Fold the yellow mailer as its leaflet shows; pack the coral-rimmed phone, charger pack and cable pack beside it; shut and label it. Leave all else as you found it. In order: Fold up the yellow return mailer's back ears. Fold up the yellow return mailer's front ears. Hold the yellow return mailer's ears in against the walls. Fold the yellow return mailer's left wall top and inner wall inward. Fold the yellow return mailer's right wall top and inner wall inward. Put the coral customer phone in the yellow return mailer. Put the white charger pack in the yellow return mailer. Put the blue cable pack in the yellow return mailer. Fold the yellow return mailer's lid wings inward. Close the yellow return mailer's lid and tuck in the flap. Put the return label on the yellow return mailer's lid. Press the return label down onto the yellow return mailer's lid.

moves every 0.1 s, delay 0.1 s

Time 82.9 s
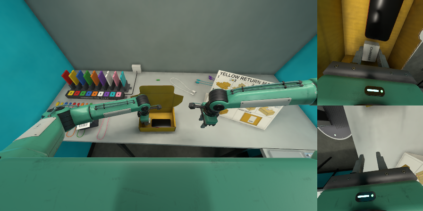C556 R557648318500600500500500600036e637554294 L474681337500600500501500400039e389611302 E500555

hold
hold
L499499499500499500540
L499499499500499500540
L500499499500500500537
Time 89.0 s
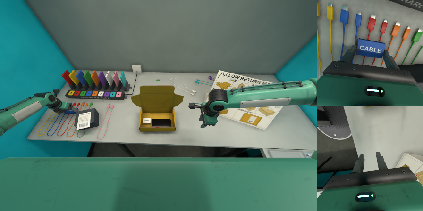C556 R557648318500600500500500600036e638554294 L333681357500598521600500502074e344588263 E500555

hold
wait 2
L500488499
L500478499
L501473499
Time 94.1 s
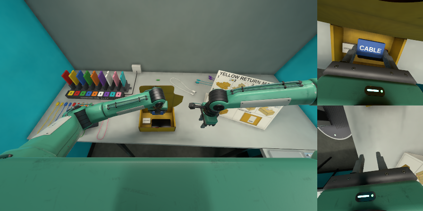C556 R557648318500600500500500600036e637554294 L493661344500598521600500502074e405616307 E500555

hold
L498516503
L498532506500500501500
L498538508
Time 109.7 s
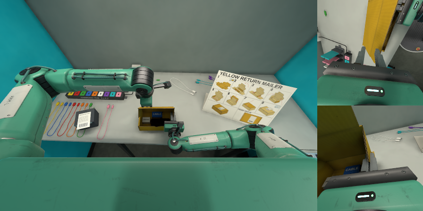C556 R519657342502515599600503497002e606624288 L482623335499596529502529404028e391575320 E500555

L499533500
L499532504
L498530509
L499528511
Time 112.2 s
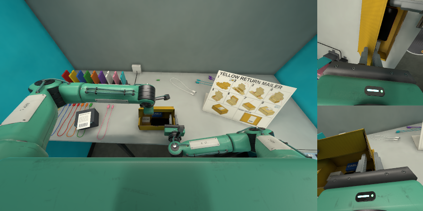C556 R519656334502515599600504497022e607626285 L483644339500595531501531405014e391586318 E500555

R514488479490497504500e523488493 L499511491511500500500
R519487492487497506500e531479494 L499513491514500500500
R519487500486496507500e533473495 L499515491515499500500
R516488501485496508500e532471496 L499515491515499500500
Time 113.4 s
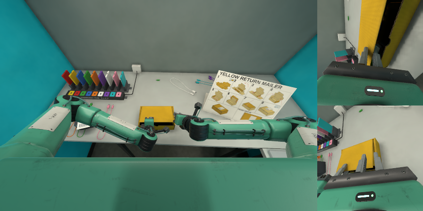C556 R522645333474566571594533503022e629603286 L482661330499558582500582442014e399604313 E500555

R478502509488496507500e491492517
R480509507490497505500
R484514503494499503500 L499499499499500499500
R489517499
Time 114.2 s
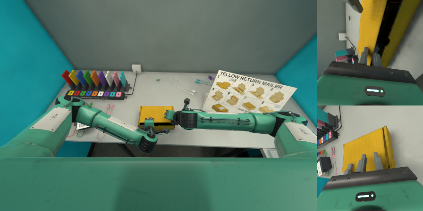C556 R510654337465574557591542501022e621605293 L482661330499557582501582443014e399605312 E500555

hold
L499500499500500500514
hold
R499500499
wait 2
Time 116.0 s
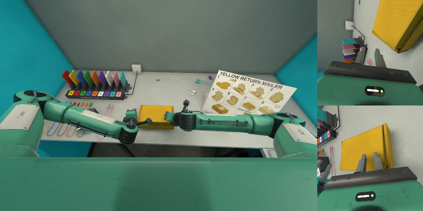C556 R510658337465574557591542501022e621607293 L456648338492554584504584446028e377591307 E500555

R500512499 L447495492503496501500e458483467
R501510500 L449498479503496501500e461488463
R501508500 L452501470503497501500e464490460
R501507500 L455502465502497500500e465495451
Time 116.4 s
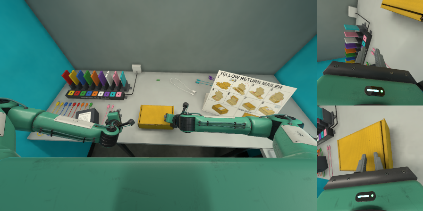C556 R510662337464574556591542501022e620609291 L434646333487550586507586450028e359583293 E500555

L458502464502496500500e467498446
L457502464502496501500e469495442
L457501464503497501500e473488442
L457501464503497501500e477482444
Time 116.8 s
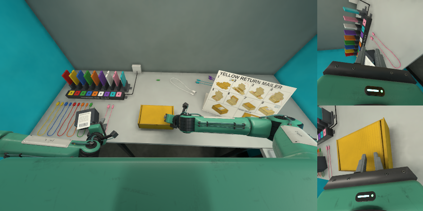C556 R510663337464574557591542502022e620609291 L415647318483548586509588453028e345580270 E500555

L458502464502497500500e482478446
L457502464502497500500e486474448
L456503466502497501500
L457506475502497501500
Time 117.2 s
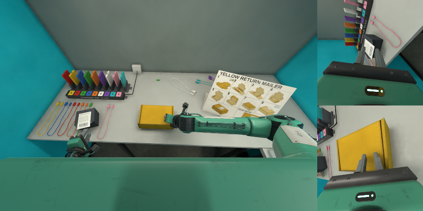C555 R510663337464574557591542502022e621609292 L397648303479544587511590457028e336571246 E500555

L465513501501497500500
L473519524501498500500
L484517532
L492512526
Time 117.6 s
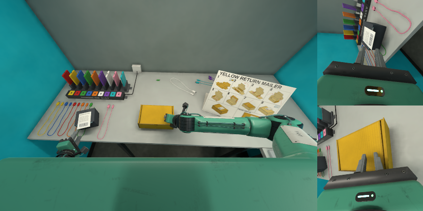C555 R510663338464574557591542502022e620609292 L382655305476542587512591459028e335565238 E500555

L497505513
hold
L501499499
hold
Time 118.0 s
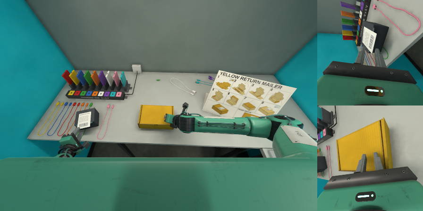C555 R510663337465574557591542501022e620609292 L381657310476542587512591459028e335567241 E500555

R502500500 L501500502500500500512
R506490500 L499504510
R511479500e510485502 L498508518
R512473500e512481503 L498509520
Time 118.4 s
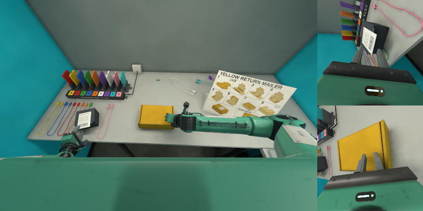C556 R512660337465574557591542501022e622608291 L380659314476542587512591459040e335567242 E500555

R511477499 L498507516
R506486499 L499504508
hold
hold
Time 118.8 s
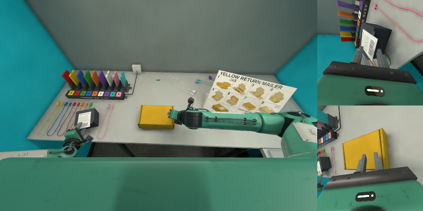C556 R515653337464574557591542501022e626602291 L379662319476542587512591459040e336570246 E500555

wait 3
R502500498 L502499499
hold
hold
L501499499500500500460
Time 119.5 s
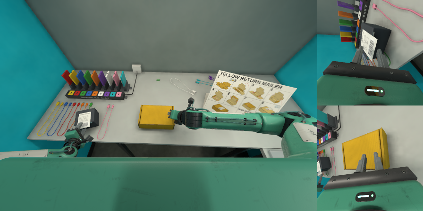C556 R515653337464574557591542501022e626602291 L379662319476542587512591459040e336570246 E500555

hold
hold
hold
hold
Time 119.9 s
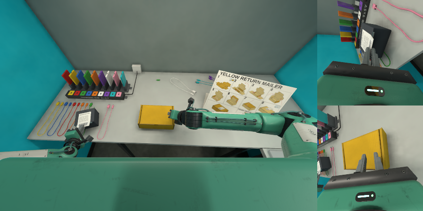C556 R515653337464574557591542501022e626602291 L379662319476542587512591459001e336570246 E500555

hold
R503499502499494497503 L502491497499500500500
R506499504499487493500 L502480496
R507498505499484492500 L502470493
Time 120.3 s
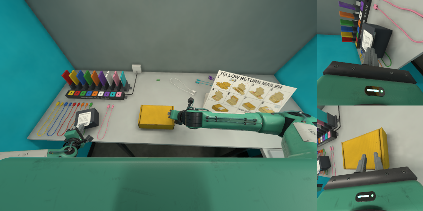C556 R516653338464576554592539507025e627598293 L380659319476542587511591460000e336568243 E500555

R507498503499484492500 L504465493
R507498503498484492500e503474512 L513466495499501500500
R507499504498484492500e501475512 L524470498498502500500
R507499505498484492500e499476512 L538481504497503500500
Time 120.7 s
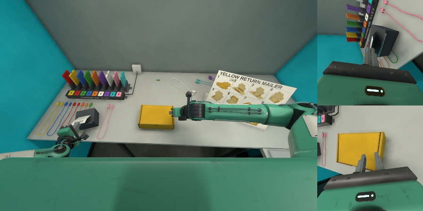C555 R518653340462581544592529526025e628591296 L382647317476543587511590459000e334562237 E500555

R506499505498484492500 L549493509497504500500
R505499504499484492500 L553498511497504499500
R506499504499484492500 L554499511496504499500
R506499503498484492500 L554498510496504500500
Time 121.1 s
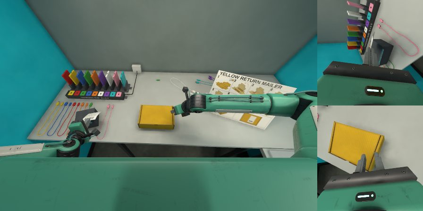C556 R520653342463587533586519547025e628581301 L401642320481547586509588454000e336569247 E500555

R506499503498484492500 L554498509497504500500
R506499503498484492500 L554498510496504499500
R506498504499484492500 L554498510496504499500e531527552
R506499503499484492500 L554498510496504499500e535525551
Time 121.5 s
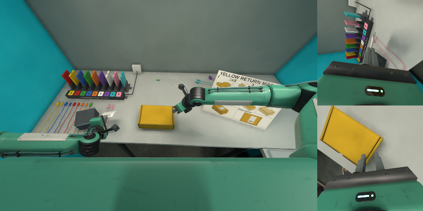C556 R523652344467592521572510568025e625573306 L427642326487554583507584447000e348586274 E500555

R506499503498484492500 L553498510496504499500e538523547
R506499503498483491500 L553498510496504500500e541521545
R506498503499484491500 L553498510496504500500e543518542
R506499504499484492500 L553498509496504499500e544515538
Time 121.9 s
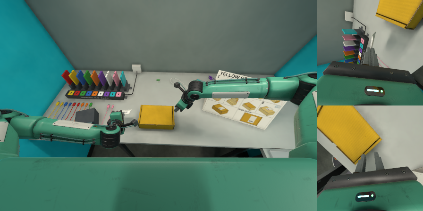C556 R525652346476596512554504584025e621568310 L449641330492559581504581442000e366595293 E500555

R505499504498484492500 L553498509496504499500
R506499504498484492500 L553498510496504499500
R505498504499484492500e488490510 L553498510496504499500
R506499503499484492500 L552498509496504499500
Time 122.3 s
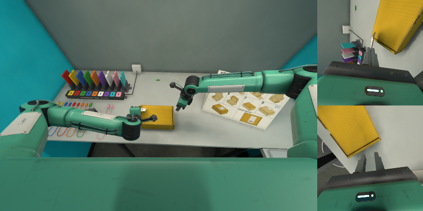C556 R527652347484599505535501594025e617565313 L469641335497563578501578437000e380600304 E500555

R506499504499484492500 L551498509496504499500e545504522
R506498504499484492500 L546498508497504499500e541501518
R505498504499486492500 L538498507498503500500
R503499502499491495500 L522499503499502500500
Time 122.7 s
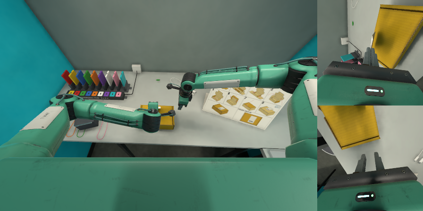C556 R530652349495600501512500599025e612562316 L491641339501567574498574433000e400603313 E500555

L506499500
hold
L499499499500500499500
L499499499
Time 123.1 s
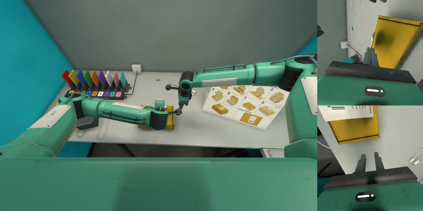C556 R530652350500600499504501600025e610561318 L497641340502568573497573432000e405603315 E500555

hold
R499499499 L498499499
hold
L498499499
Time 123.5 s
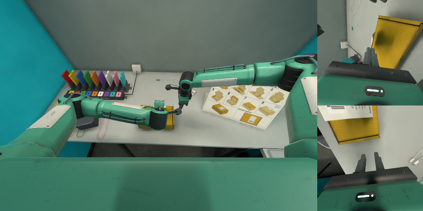C556 R530652350500600500504500600025e610561318 L496641340503568573498573432000e404603315 E500555

R499499499
R499499499
hold
L500504499
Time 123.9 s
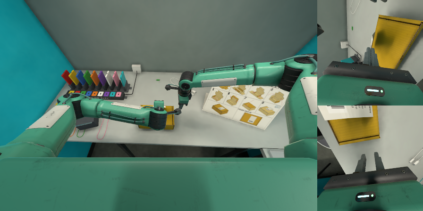C556 R530652350500600500504500600025e610561318 L496641340503568573498573432000e404603315 E500555

L501511498
L502515496500501500500
L501516493
L500515491
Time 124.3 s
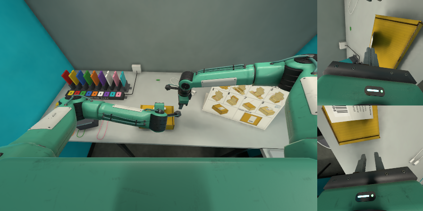C556 R530652350500600500504500600025e610561318 L497646340503568573497573432000e404605314 E500555

L499514490
L499513489
L499513489
R490500500 L499514490e502505497
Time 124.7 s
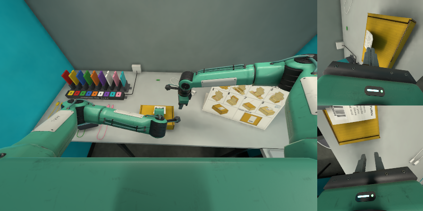C556 R530652350500600500504500600025e610561318 L497652336503568573497573432000e405609311 E500555

R474502502 L499515491
R460504504500500499500 L499515493
R453505505e458507519 L498515494
R453506504e456508517 L499510496
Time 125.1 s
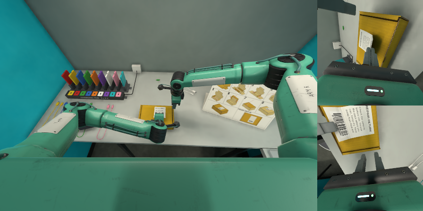C556 R518653352500600499504501600025e601563322 L496659333503568573497573432000e405612309 E500555

R454507504501500500500e457510514 L499504497
R463512502e463512510
R478519499501500500500
R490523497 L500500498
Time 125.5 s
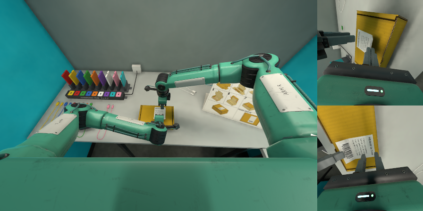C556 R501658353501600500504500600025e584567328 L497661332503568573497573432000e406613308 E500555

R497522496
R500516496
hold
hold
